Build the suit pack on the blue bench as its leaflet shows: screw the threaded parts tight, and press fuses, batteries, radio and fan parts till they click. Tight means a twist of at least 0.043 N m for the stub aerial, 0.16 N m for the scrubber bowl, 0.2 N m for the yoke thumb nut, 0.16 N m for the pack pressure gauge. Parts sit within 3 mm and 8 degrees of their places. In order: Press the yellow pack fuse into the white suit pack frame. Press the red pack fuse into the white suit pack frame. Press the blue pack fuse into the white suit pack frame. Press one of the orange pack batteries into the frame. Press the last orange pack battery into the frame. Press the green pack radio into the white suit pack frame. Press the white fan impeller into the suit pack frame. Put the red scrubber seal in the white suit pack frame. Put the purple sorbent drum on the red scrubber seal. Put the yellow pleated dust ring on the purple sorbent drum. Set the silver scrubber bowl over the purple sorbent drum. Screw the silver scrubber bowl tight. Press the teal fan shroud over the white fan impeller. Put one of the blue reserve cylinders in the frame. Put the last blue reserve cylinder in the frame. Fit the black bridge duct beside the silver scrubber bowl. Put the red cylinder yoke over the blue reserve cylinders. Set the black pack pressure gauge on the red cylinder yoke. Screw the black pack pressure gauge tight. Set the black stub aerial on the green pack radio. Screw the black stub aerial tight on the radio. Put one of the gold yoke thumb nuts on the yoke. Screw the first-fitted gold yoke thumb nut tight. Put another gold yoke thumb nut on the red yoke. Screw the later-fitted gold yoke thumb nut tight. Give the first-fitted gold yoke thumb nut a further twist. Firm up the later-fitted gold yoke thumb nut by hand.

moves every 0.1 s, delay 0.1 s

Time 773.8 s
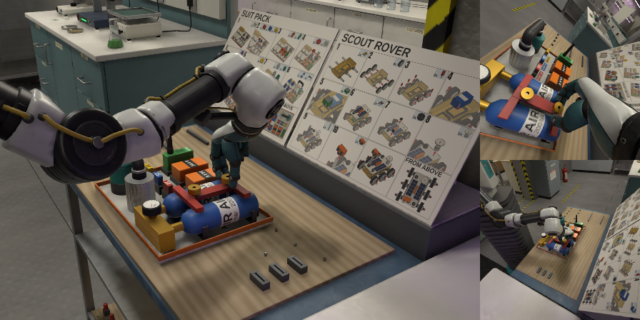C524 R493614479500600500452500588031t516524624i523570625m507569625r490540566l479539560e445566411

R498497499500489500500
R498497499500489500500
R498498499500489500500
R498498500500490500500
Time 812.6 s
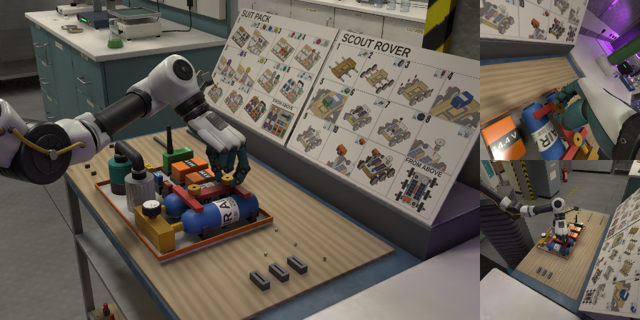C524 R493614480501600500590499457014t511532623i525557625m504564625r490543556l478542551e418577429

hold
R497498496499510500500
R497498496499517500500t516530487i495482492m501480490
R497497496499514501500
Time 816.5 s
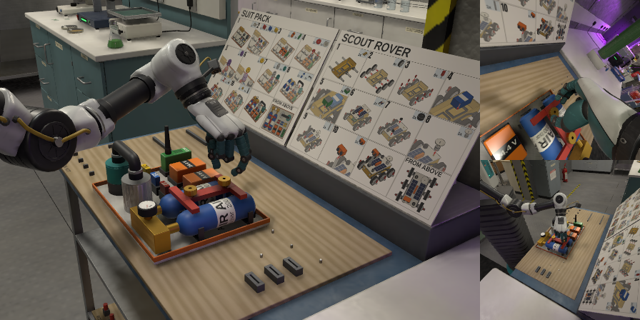C524 R493607479500600500589500455032t515523625i524571625m507570625r490540566l478540559e419576430

R493491496501469500500
R492494496500468500500
R493496496500468499500
R493498496500468500500
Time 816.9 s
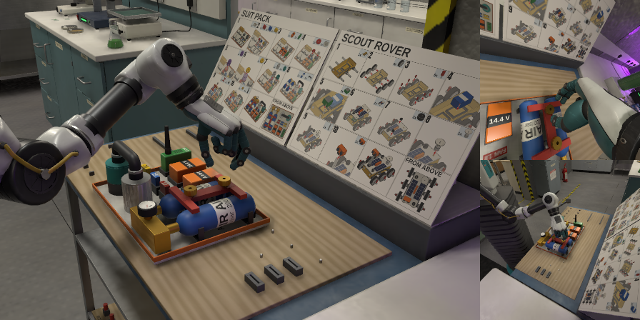C524 R491604478500600500600500494033t515523625i524571625m507571625r490540566l478540559e418582422

R492498496500468500500
R492498495500469500500
R492498495500469500500
R492498495501468500500
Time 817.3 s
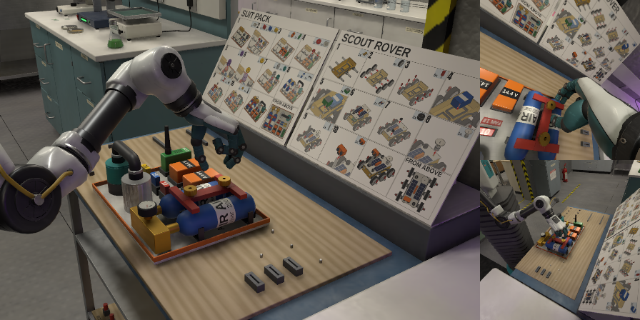C524 R488604476500600499592500540033t515523625i524571625m507571625r490540566l478540559e419586409

R491498495501468500500
R492498495500468501500
R492498496500468501500
R492498496500468500500
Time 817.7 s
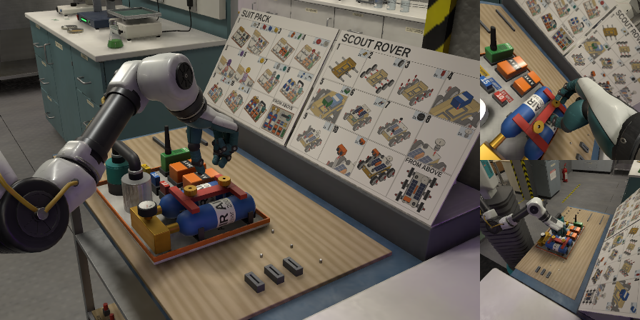C524 R485604474500600499563500578033t515523625i524571625m507571625r490540566l478540559e427586395

R492499495500468500500
R493498495501469501500
R493498495500469501500
R493499496500469501500
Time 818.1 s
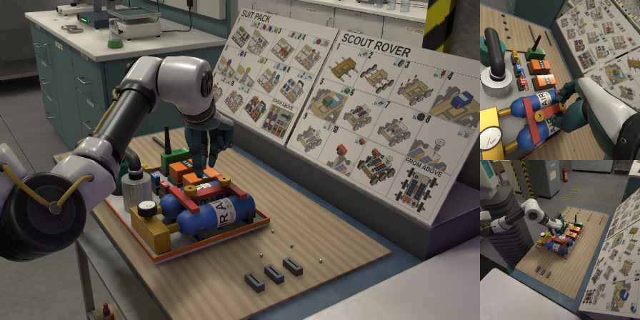C524 R481604472501600500515500599033t515523625i524571625m507571625r490540566l478540559e438578384

R493499496500468501500
R493498496500468501500
R492498496500468501500
R493499496500469500500
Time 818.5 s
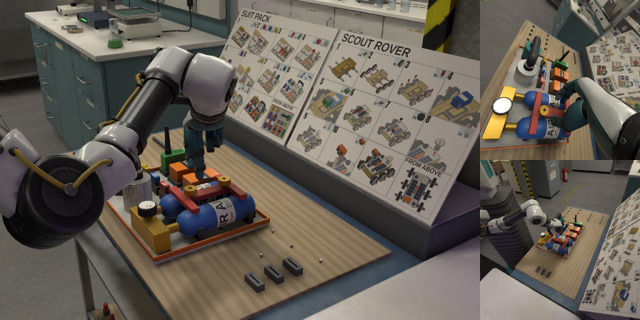C524 R479604470500600500473500596033t515523625i524571625m507571625r490540566l478540559e443574384

R493500496500469500500
R493503496500468500500
R493506497500468500500
R495506498500476501500
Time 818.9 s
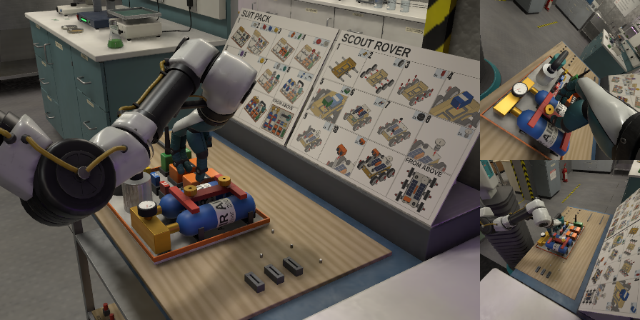C524 R476606469500600500433500574033t515523625i524571625m507571625r490540566l478540559e445572392

R497504499
hold
R499500499500500499500
hold
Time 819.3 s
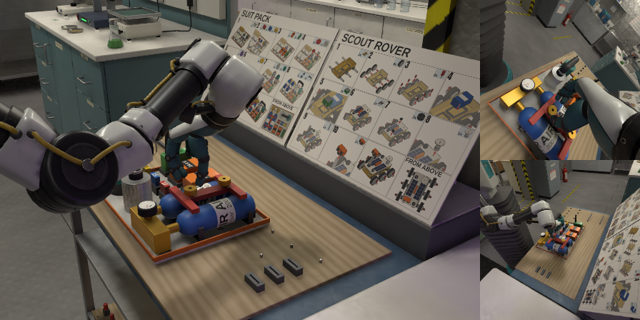C524 R476608468499600500422499563033t515523625i524571625m507571625r490540566l478540559e444572398

hold
R498499500
R498504500
R499510499
R499513499
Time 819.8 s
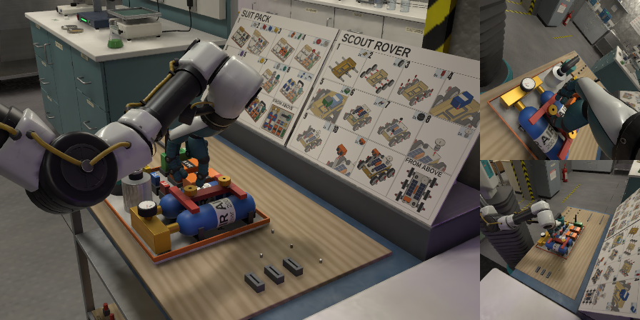C524 R476610468500600500422500563033t515523625i524571625m507571625r490540566l478540559e443572399

R499513499
R498507499
hold
hold
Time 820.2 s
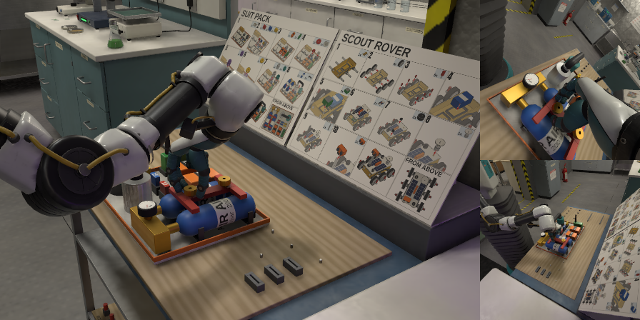C524 R476615468500600500422500563033t515523625i524571625m507571625r490540566l478540559e442573399

hold
R499498500t500506500i500496500m500496500
R499498500500501500500
R499498500500502500500t500506500i500496500m500496500
Rt500505500i500496500m500496500
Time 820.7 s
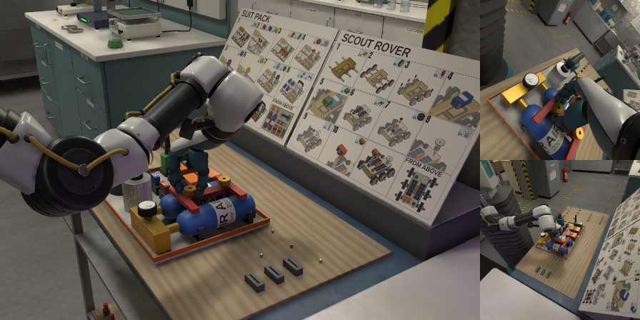C524 R476614468500600500422500563026t515527625i524568625m507568625r490540566l478540559e442573399

R499498499500501500500t501500500i500496500m500496500
R498498500500505500500t500499499i500496500m500496500
R498499500500523500500t501506498i500498499m500498499
R499499499500538500500t502520494i499493498m499494497r500500498l501500498
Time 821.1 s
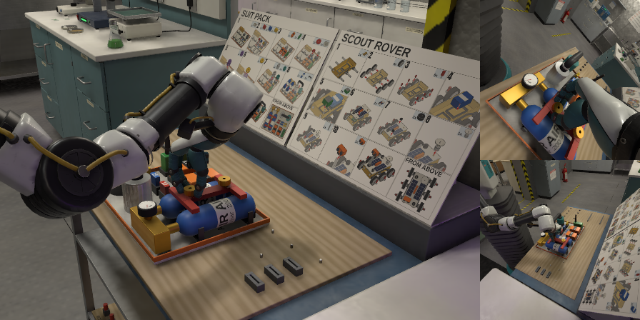C524 R476614468500600500428500569021t515528624i524564625m507563625r490540566l478540559e442574394

R498498498500528500500t504531489i498489496m499489495r500500497
Rt505532487i498486495m499487494r500500497l501500497
R497497501500502500500i498485495m499486494r500500497
Rr500500497l500500498
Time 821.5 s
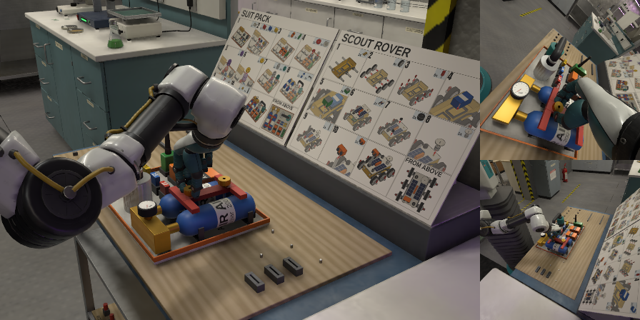C524 R476615468500600500453500589016t513533624i524564625m506563625r490540563l479540557e441576386

Ri497485495m500486494r500500497l500500498
R498497501501502500500t508530487r500500497l500500498
R498498501501511500500
R498498501500520500500r500501497l500501498
